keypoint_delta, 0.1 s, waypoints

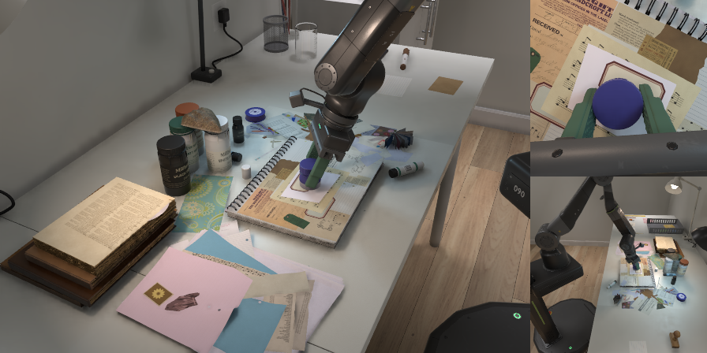R 69 600 864, -37 93 -3, -9 0 100, 42. Camera 1385, -2 57 82, 100 3 0

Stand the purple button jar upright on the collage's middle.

R500501500503499466497500534
